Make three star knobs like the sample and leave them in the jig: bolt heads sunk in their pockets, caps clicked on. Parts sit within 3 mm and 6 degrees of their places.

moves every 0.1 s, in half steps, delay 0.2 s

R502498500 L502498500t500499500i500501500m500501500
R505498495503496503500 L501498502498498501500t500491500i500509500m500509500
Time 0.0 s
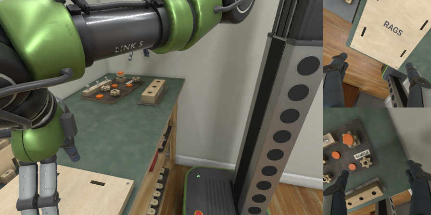C528 R462564546497600500564502577126t500425646i512574647m488574647e546499510 L458564299499600500485500599126t500575645i512426647m488426647e524493340

R512500486511490507500 L501498502497492505500t500488500i500512500m500512500
R520500476518482513500 L503498505493486511500t500489500i500511500m500511500
R529496466523474516500 L503496503490480514500t500489500i500511500m500511500
R537492458527470517500 L507494506490476516500t500489500i500511500m500511500
R542488453529466517500 L506490508489474518500t500489500i500511500m500511500
R548486448531466518500 L508484510489472520500t500489500i500511500m500511500
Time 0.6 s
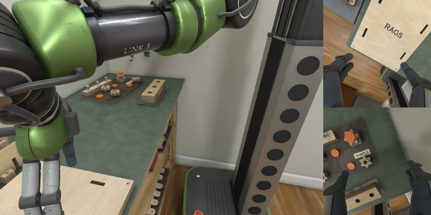C528 R464564543492599507557499582126t500425646i512574647m488574647e551502505 L458564300495600497479502598105t500562646i512439647m488439647e527495343

R553484445529464517500 L509480513489472520500t500489500i500511500m500511500
R559482442529464515500 L511476515491472520500t500495500i500504500m500504500
R567482438527462515500 L513470515493472521500t500482498i500514499m500514499
R576484434528462511500 L514466518492472523500t500498500i500502500m500502500
R585488430527460509500 L516460518494472523500t500484498i500514499m500514499
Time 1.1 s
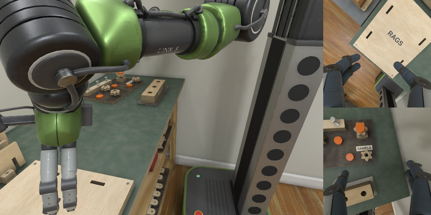C528 R474561532475594524536485592126t500425646i512574647m488574647e571508491 L459561302483598487459505591074t500546646i512455647m488455647e539503353

R594492428525458506500 L520456521494472523500t500505500i500497500m500497500
R602496426524456504500 L521452524496472524500
R609502424523456499500 L522448526496472524500
R616510423519456497500 L522442528498472524500
R621516427516456494500 L524438529498472524500
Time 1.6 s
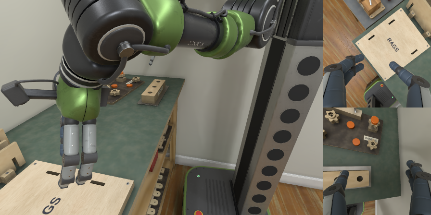C528 R491559518462587532510470595126t500425646i512574647m488574647e594508479 L462553305472594479442501581064t500541645i512460647m488460647e550507364

R624520430515456491500 L525434531500474527500
R626524432511458488500 L527430533500474527500
R627526434510460486500 L531424534502476527500
R629528437508460483500 L532418537502476527500
R630526441506460483500 L534416537504476528500
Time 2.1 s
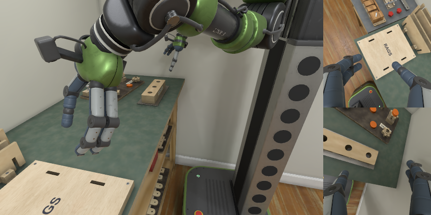C528 R512562505457585530484460590126t500425646i512574647m488574647e613503473 L465542310462588473430492571068t500543645i512458646m488458646e559509373

R629526443505462481500 L534414539504478528500
R631524446503462480500 L532414539504480528500
R621520451500466482500 L529422534504482524500
R607514460500470484500 L526432529503486519500
R579510472499478487500 L518452521502490515500
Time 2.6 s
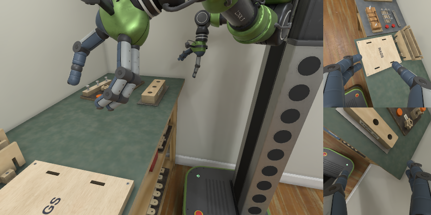C528 R537567493460589523456460580126t500425646i512574647m488574647e631493469 L471526317451581468422477559068t500543645i512458646m488458646e570508384

hold
R520502493 L505488505
hold
hold
hold
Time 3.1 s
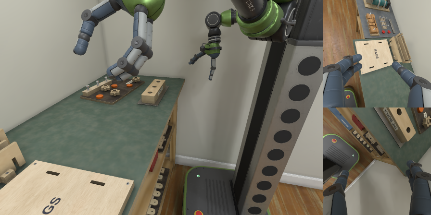C528 R552569488464592517442464573126t500425646i512574647m488574647e640486469 L475516321446577465421468553068t500543645i512458646m488458646e575507389

hold
B499500495
B498501486
B498501477
L500500500 B497502468
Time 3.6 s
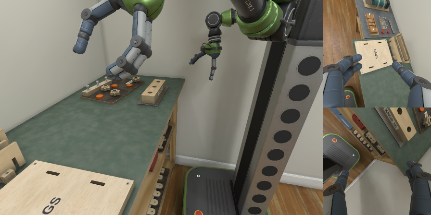C528 R552569488465592518443464574126t500425646i512574647m488574647e641486468 L474516322445576466422468554068t500543645i512458646m488458646e575507390

B496502460
B494503451
R502500500 B494503444
B493504438
B493504432
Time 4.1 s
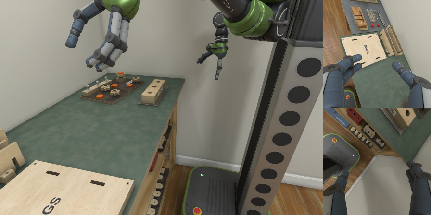C528 R563569491468592522454464581126t500425646i512574647m488574647e647486460 L462517338441577474430468564068t500543645i512458646m488458646e572507391

B492504427
B492505423
B491505420
B491505417
B491505416
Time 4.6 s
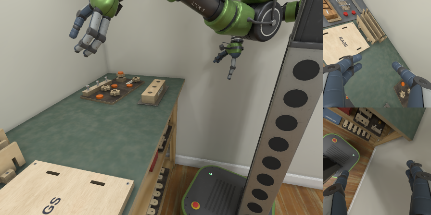C528 R587569493476592531480464591126t500425646i512574647m488574647e658486437 L445516377436576492452468582068t500543645i512458646m488458646e566507394

B491505417
B491505418
B491505420
B492505423
B492504427
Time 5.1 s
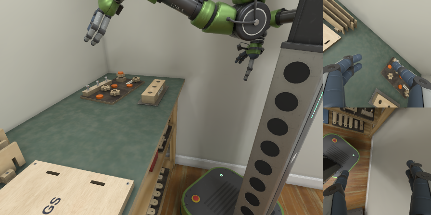C528 R609569488485592536506464593126t500425646i512574647m488574647e662486417 L440516416436576510477468592068t500543645i512458646m488458646e562507399

B493504432
B493504438
B494503445
B495502452
B496502460
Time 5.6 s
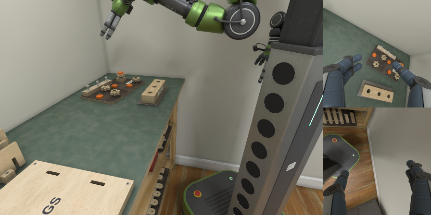C528 R627569479495592539529464589126t500425646i512574647m488574647e660486396 L446516451441576526501468595068t500543645i512458646m488458646e558507405

B496502468
B497501477
B499501487
hold
hold
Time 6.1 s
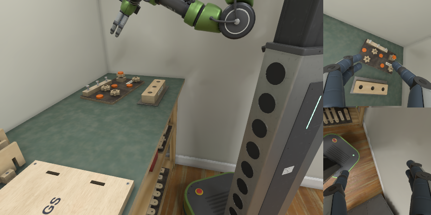C528 R635569473500592539540464584126t500425646i512574647m488574647e657486385 L451516467445576533512468594068t500543645i512458646m488458646e558507408

hold
hold
hold
hold
R500504500 L500502500
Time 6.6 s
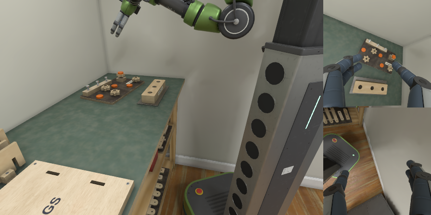C528 R635569473500592539540464584126t500425646i512574647m488574647e657486385 L451516468445576533513468594068t500543645i512458646m488458646e558507408

R500512500e500512500 L500512500e500512500
R500524500e500526500 L500524500e500526500
R500538500e498540500 L502540500e500542500
R500552500e500550500 L502552500e500550500
R500564500e500556502 L502564500e504554499
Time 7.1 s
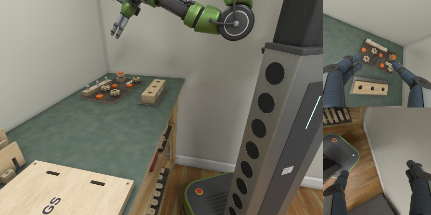C528 R635572473500592539540464584126t500425646i512574647m488574647e657487385 L451519468445576533513468594068t500543645i512458646m488458646e558509408

R502568500e500558502 L500566500e504556499
R502564500e500558502 L500562500e502556499
R502560500e500558500 L500558500e500556500
R500556500e500558500 L500558500e500556500
R500554500e500556500 L500556500e500558500
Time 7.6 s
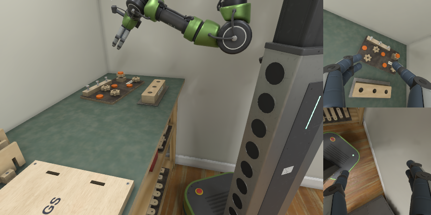C528 R635584473500592539540464584126t500425646i512574647m488574647e657498385 L451531468445576533513468594068t500543645i512458646m488458646e558519408

R500556500e500556500 L502556500e500558500
R500558500e500558500 L502558500e500558500
R500560500e500558500 L502558500e500558500
R500556500e500558500 L500556498e500558500
R500556500e500556500 L500556498e500558500
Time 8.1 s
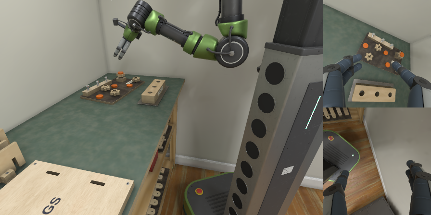C528 R635595473500592539540464584126t500425646i512574647m488574647e657509385 L451542468445576533513468594068t500543645i512458646m488458646e558530408

R500554500e500556500 L500554500e500558500
R500558500e500556500 L500556500e500558500
R500556500e500556500 L500554500e500558500
R502556500e500556500 L500556500e500558500
R502554500e498556500 L500556500e500558500
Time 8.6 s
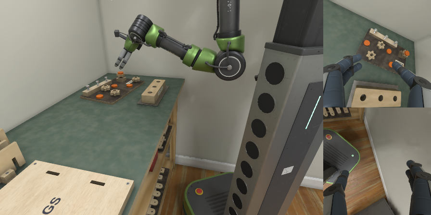C528 R635606473500592539540464584126t500425646i512574647m488574647e657520385 L451553468445576533513468594068t500543645i512458646m488458646e558541408

R500554500e498556500 L502556500e500558500
R500550500e500556498 L502550500e498558500
R500542500e501552496 L502540500e496556501
R500528498e501536496 L500528500e496540501
L500514500
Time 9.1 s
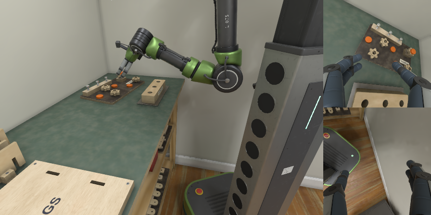C528 R635617473500592539540464584126t500425646i512574647m488574647e657533385 L451565468445576533513468594068t500543645i512458646m488458646e558554408

hold
hold
hold
L483500512496498491500
L463500526490496481500
L443500540484494471500
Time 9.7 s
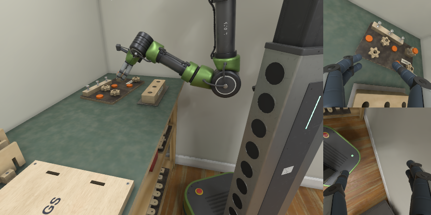C528 R635619473500592539540464584126t500425646i512574647m488574647e657536385 L451566468445577533512468594068t500543645i512458646m488458646e558557408

L435504546480492462500
L436514544479490458500
L443528540478488455500
L456542530478488455500
L468554523478488455500
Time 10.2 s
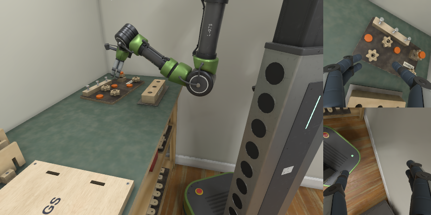C528 R635619473500592539540464584126t500425646i512574647m488574647e657536385 L440569476464591520501478598068t500543645i512458646m488458646e532558417

L478564515477488457500
R502500500 L485572513477490457500
L490576508480492462500
L495572505485494470500
L498552501490494481500
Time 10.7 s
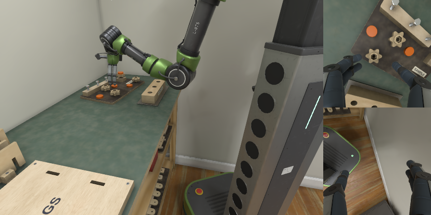C528 R635619473500592539540464584126t500425646i512574647m488574647e657536385 L435582479492600504489495599068t500543645i512458646m488458646e516555425

hold
hold
hold
hold
hold
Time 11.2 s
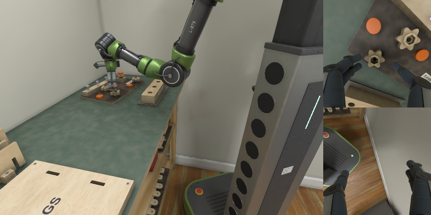C528 R635619473500592539540464584126t500425646i512574647m488574647e657536385 L435589479500600500486500599068t500543645i512458646m488458646e513554426

hold
L502512499500502500500t500498500i500502500m500502500
L502526499t500494500i500505500m500505500
L504538499t500498500i500502500m500502500
L502540499t500493500i500505500m500505500
L502530499t500502500i500499500m500499500
Lt500502500i500499500m500499500
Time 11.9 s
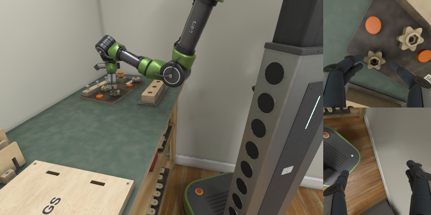C528 R635619473500592539540464584126t500425646i512574647m488574647e657536385 L435592479500600500487500599061t500539645i512461647m488461647e514554426

hold
L502500500t500495500i500505500m500505500
Lt500488500i500512500m500512500
Lt500488500i500512500m500512500
Lt500493500i500507500m500507500
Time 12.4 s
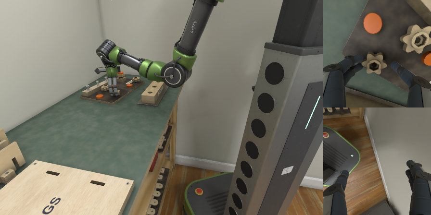C528 R635619473500592539540464584126t500425646i512574647m488574647e657536385 L435596479500600500487500599059t500538645i512462647m488462647e514554426

Lt500498499i500501499m500501499
Lt500494498i500504499m500504499
Lt500490497i500507498m500507498
Lm500507499
Lt500490498i500509498m500508498
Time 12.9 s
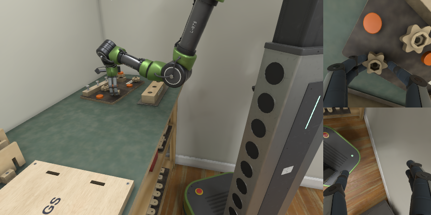C528 R635619473500592539540464584126t500425646i512574647m488574647e657536385 L435596479500600500487500599044t500530645i512469646m488469646e514554426

Li500508499m500508499
Lt500491499
Lm500508499
hold
hold
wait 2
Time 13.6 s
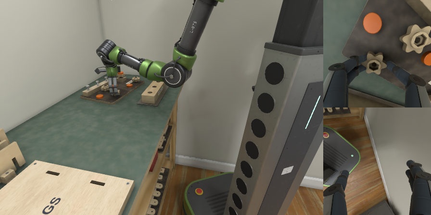C528 R635619473500592539540464584126t500425646i512574647m488574647e657536385 L435596479500600500487500599041t500529645i512471646m488470646e514554426

L502496499
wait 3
L504472499503502505500
L511448497507504512500
L531426491511510521500
L555418487516514529500
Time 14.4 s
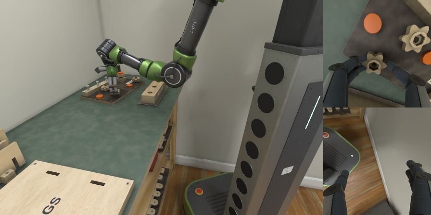C528 R635619473500592539540464584126t500425646i512574647m488574647e657536385 L435594479499600501488499599041t500529645i512471646m488470646e515555426

L583428479519518531500
L607442475520522529500
L623462470513526522500
L631476468505528512500
L633488469496528499500
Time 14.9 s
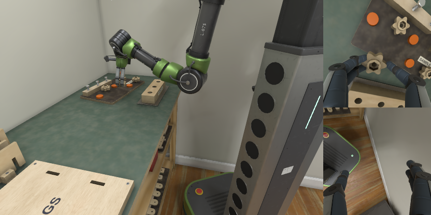C528 R635619473500592539540464584126t500425646i512574647m488574647e657536385 L450580476480597514502486599041t500529645i512471646m488470646e534559417

L631494470487528486500
L624500475479526476500
L615508477476522471500
L591524481476518473500
L565536485480512479500
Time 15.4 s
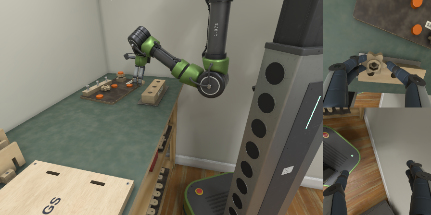C528 R635619473500592539540464584126t500425646i512574647m488574647e657536385 L476579470489599509519493598041t500529645i512471646m488470646e548559410

L539532491487508485500
hold
hold
hold
L500500500498500500500
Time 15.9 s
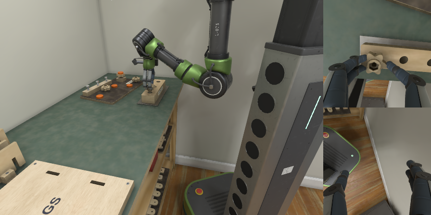C528 R635619473500592539540464584126t500425646i512574647m488574647e657536385 L484583468499600501524499597041t500529645i512471646m488470646e549558408

L500500500
hold
hold
hold
L500504500500498500500
L498508501498498500500t500490497
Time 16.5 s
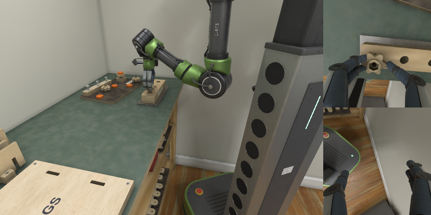C528 R635619473500592539540464584126t500425646i512574647m488574647e657536385 L484584468500600500524500597041t500529645i512471646m488470646e549558408

L498512501496496501500
L498514501
L500514500
L500516500500500500500
L500516500
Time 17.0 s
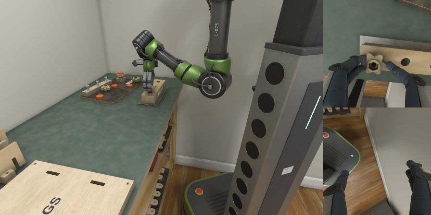C528 R635619473500592539540464584126t500425646i512574647m488574647e657536385 L484586468499600498522502598040t500528644i512471646m488470647e549558408

L500516500
L500512500
L500508500
hold
hold
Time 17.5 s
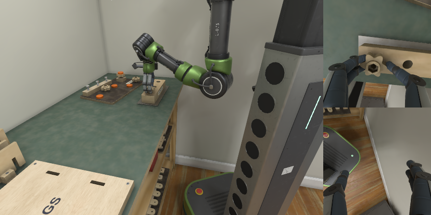C528 R635619473500592539540464584126t500425646i512574647m488574647e657536385 L484589468500600498522502597040t500528644i512471646m488470647e549558408

Lt500495499i500504499m500504499
Lt500499500i500501500m500501500
Lt500501500i500499500m500499500
Lt500503500i500497500m500497500
Lt500504500i500496500m500496500
Lt500507500i500493500m500493500
